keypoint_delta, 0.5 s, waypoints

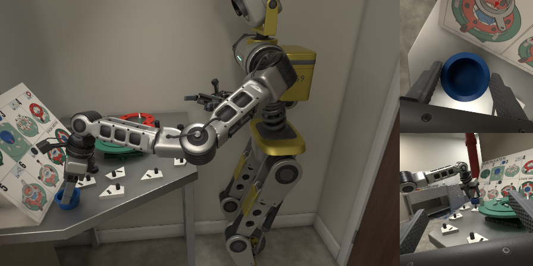R -11 376 1064, -58 -25 -78, -80 -5 60, 110. L -369 467 597, -39 91 -15, -37 0 93, 65. Base. Camera 514, 0 44 90, 100 1 0

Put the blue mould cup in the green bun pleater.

R500500499 L510450540501499493496499504 B500500500
